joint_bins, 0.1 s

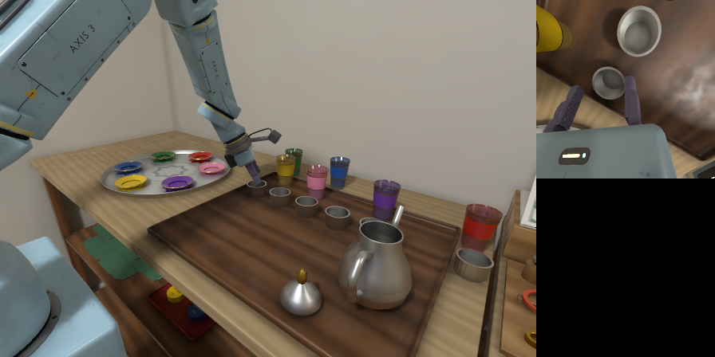R joints 8 40 24 110 -82 45 -77, 594 16 66, 30 -31 -90, -72 -69 0, 64. Torso joints 485. Base. Camera 104 -438 346, 70 60 -39, 65 -76 0

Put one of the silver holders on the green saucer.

126 131 126 128 124 126 134 225 128 128 128 128
